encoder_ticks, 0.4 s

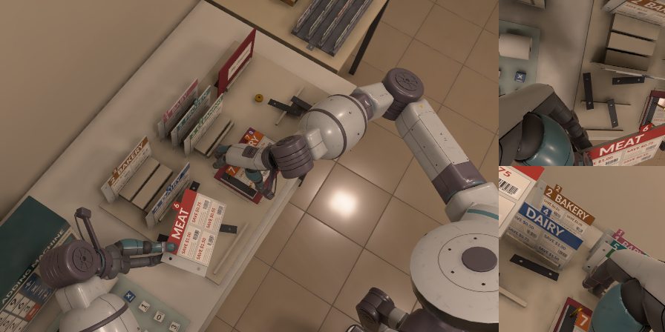R joints 117 33 -70 119 54 -96 69, 705 8 87, 0 0 -100, 99 13 0, 119, tips 21 -14 152, 30 130 154, 6 130 154. L joints 117 59 -59 84 126 -111 89, 681 307 213, -57 -79 -23, -23 -12 97, 0, tips 22 -48 153, 30 -68 154, 6 -68 154. Torso joints 282. Base. Camera 413 494 1386, 20 -37 -91, -76 -64 9
3374,2424,1252,3396,2665,960,2838,119,21,-14,152,30,130,154,6,130,154,3380,2718,1371,3007,3477,781,3065,0,22,-48,153,30,-68,154,6,-68,154,282,0,0,2048

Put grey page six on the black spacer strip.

3457,2406,1305,3371,2746,917,2808,119,21,-14,152,30,130,153,6,130,154,3376,2713,1371,3018,3481,797,3081,0,24,-60,149,29,-60,151,6,-63,152,282,0,0,2048
